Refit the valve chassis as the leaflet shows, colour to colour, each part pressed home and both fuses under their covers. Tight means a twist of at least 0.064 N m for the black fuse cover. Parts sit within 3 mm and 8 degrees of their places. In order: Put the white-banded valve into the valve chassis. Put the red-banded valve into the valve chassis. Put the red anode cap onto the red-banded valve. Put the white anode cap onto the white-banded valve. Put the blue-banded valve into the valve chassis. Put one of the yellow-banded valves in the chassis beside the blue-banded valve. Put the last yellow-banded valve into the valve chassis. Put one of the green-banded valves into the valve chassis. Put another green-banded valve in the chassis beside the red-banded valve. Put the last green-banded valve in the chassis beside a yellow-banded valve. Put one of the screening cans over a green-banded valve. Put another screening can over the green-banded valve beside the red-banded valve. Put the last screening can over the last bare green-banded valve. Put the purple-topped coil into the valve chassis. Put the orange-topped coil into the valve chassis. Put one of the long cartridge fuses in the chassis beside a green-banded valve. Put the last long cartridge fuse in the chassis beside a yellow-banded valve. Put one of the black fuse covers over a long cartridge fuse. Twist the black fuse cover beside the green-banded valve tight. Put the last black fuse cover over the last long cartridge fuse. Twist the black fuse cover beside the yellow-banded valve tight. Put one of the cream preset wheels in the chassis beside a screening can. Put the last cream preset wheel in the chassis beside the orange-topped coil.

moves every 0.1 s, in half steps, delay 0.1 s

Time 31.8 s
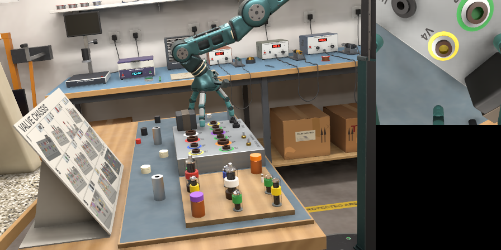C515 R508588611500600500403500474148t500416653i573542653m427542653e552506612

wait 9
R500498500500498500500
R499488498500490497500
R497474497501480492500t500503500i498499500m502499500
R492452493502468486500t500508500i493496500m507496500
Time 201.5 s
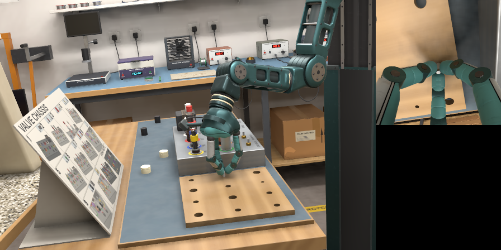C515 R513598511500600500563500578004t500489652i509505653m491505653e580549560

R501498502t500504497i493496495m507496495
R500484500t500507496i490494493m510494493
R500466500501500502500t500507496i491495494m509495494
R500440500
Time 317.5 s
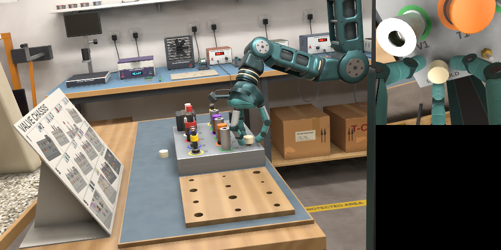C515 R533588540500600501568500573038t500472652i523513652m476514652e609548558

R494436499500506500500
R486418501500512500500
R467418504500516500500
R447432504499516498500
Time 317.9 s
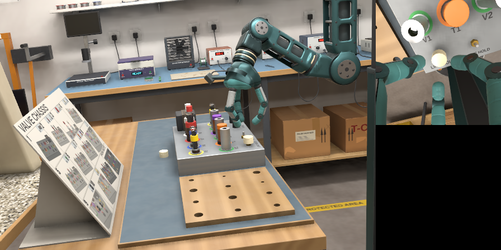C515 R531573540499600500573500569040t500472652i524514652m476514652e603548558

R424456505500514497500
R407476508502514499500
R398488510500516500500
R396496514498516501500
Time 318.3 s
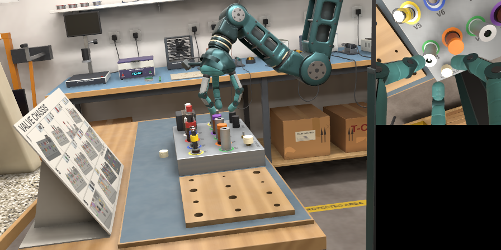C515 R514564542500600501580499560040t500471652i524514652m476514652e583547556

R398500520501516502500
R400500526501516502500
R404500537500520503500
R411500549500524503500
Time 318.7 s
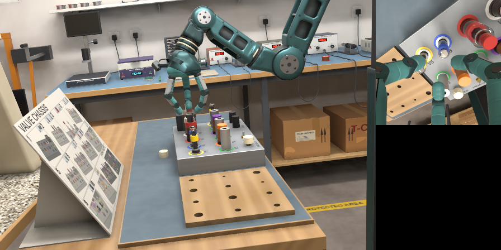C515 R491564547501600500587499549040t500471652i524514652m476514652e565541556

R429500562500526503500
R446504567500526503500
R458524562501524502500
R465544552501522502500
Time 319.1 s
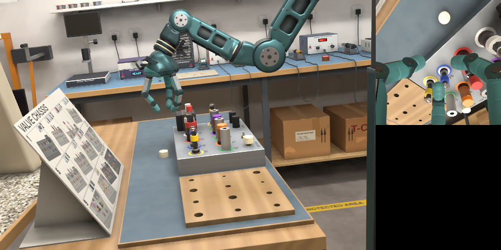C515 R476565560501600500595500531040t500471652i524514652m476514652e553535561

R469572538501520502500
R474590526501518502500
R484598515501518502500
R492592509503516503500
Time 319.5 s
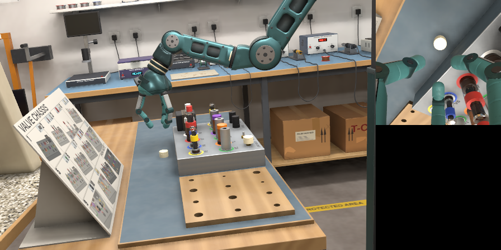C515 R470581568501600500599499517040t500471652i524514652m476514652e551533563

R500572503501510504500
R502550499500506503500
R502526499
hold
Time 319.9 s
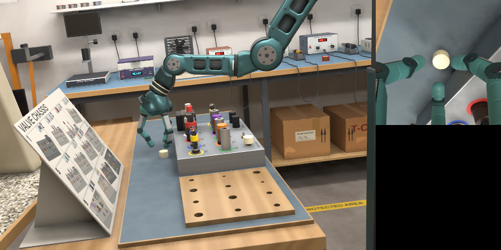C515 R469595568500600500600500510040t500471652i524514652m476514652e552534563

hold
hold
R501516502
R500532503
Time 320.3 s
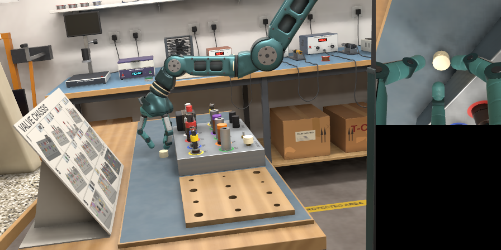C515 R469595568500600500600500510040t500471652i524514652m476514652e553534563

R500534503
R500526503t500502500i499499500m502499500
R501514502t500504500i497498500m504498500
R503504500
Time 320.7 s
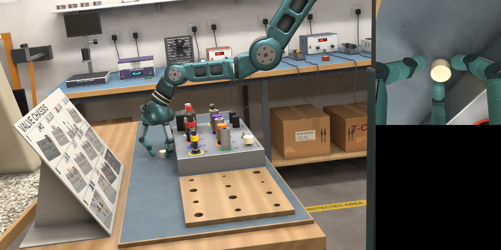C515 R469602569500600500600500510038t500472652i524514652m476514652e552534563

Rt500504500i497498500m504498500
Rt500504500i497498500m504498500
Rt500504500i497498500m504498500
Rt500504500i497498500m504498500
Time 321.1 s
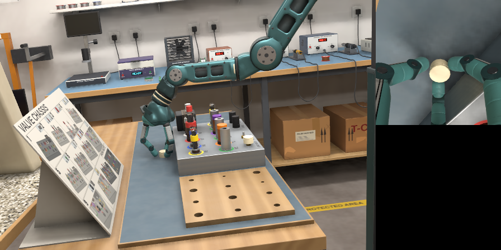C515 R470602569500600500600500510028t500478652i520512652m481511652e552534563

Rt500504500i499500500m499500500
Rt500504500i501501500
Rt500503499i495497498m506497498
Rt500508496i486492494m514492494
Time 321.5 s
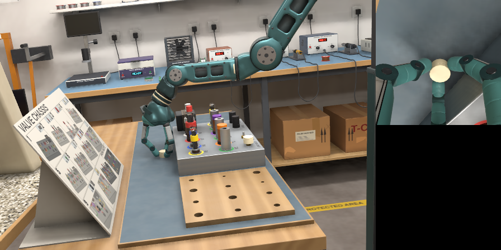C515 R470602569500600500600500510026t500482652i520512652m481511652e552534563

Ri486492493
Rt500508496i485492493m514492493
Rt500508496i484491492m515492492
hold
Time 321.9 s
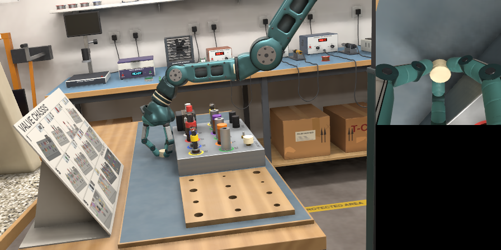C515 R470602569500600500600500510022t500483651i518511652m483510652e552534563

R500498500
R500484500m515492493
R500466500500498500500
R500440500500492500500t500508496i484491492m516492492
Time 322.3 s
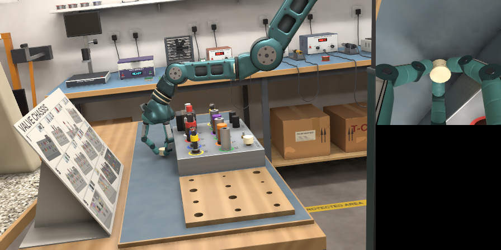C515 R470601569500600500600500510021t500483651i518510652m483510652e553534563

R503420500500486500500
R507408499499482498500t500510495i482490490m517491490
R510402497500478497500t500511495i480489489m519490489
R515400496502478499500t500512494i478488487m521490488
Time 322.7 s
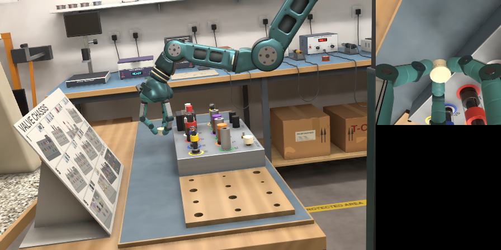C515 R471582569499600500598501521021t500483651i518510652m484509652e553534564

R523400497500478500500m521490488
R535410495499478498500m521490489
R545426492499478498500m521490488
R557452488500478497500m521490488
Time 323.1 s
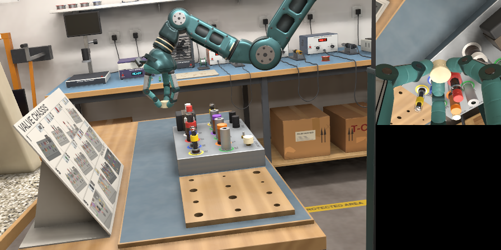C515 R476563568499600501594501535021t500483651i518510651m484509652e552534565

R568474486500480497500m521490488
R583490485499478498500m521490488
R594498483499476498500m521491488
R601502482499474496500m521491488
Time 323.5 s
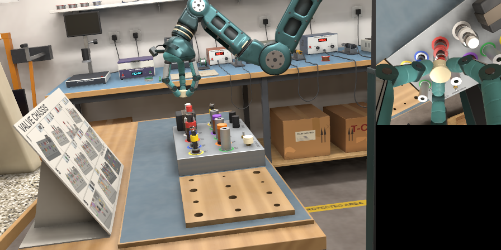C515 R493556565498600501585501552021t500483651i518510651m484509652e559538565

R603502481499476496500m521491488
R602502480499486498500m521491488
R597506481499494498500m521491488
R587522484500488497500m521491488
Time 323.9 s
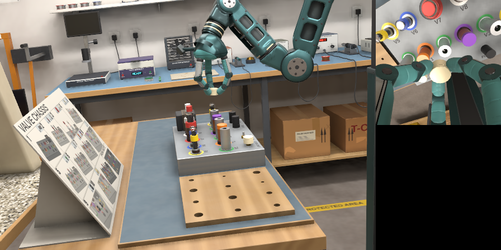C515 R515556561498600500577501564021t500483651i518510651m484509651e574544563

R574538487500480497500m521491488
R554554490500474497500t501512494m521491488
R535566495499470498500t501512494m522492488
R520578496499474498500t501512494m522492488
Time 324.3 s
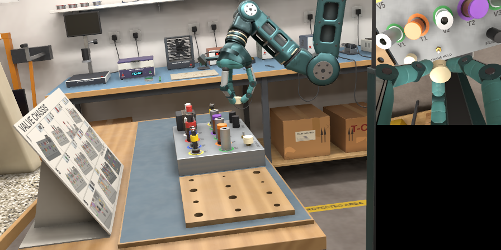C515 R530565558499600501566500575021t500483651i518510651m484509651e591548560

R512584498499482498500t501512494m522492488
R506568498500490500500t501512494m522492488
R502546499500496500500t501512494m522492488
R500524500500498500500t501512494m522492488
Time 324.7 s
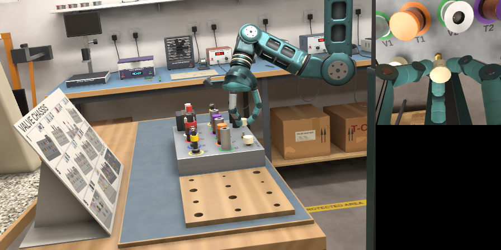C515 R532581558500600500556500583021t500483651i518510651m484509651e601548557

Rt501512494m522492488
Rt501512494m522492488
Rt501512494m522492488
R502500499t501511494m522492488
R500506497t501511494m522493488
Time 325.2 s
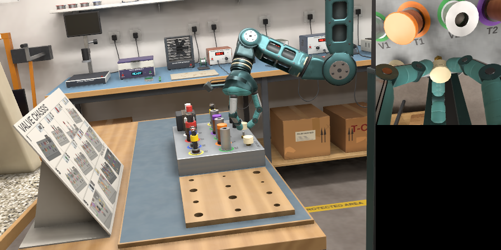C515 R532583558500600500556500583021t500483651i518510651m484509651e602548557

R500510497t501511495m522493488
R500512497t501511495i478487487m522493488
R502512499t501511495m522493488
R500508500t501511495m522493489
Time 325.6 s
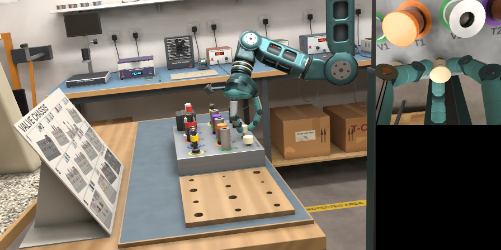C515 R532585557500600500556500583021t500483651i518510651m484509651e603548557

Rt501511495m522493489
Rt501511495m522493489
Rt501511495m522493489
R500502500t501511495m522493489
R500506500t501511495m522493489
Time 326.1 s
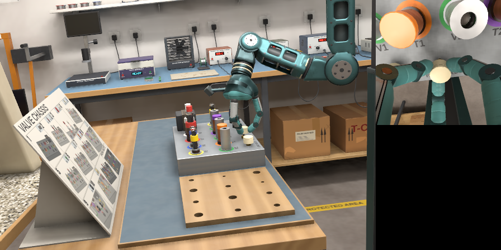C515 R532586557500600500556500583021t500483651i518510651m484509652e603548557

R500510500t501511495m522493489
R500512500t501511495m522493489
R500514500t501511495m522493489
R500514500t501511495m522494489
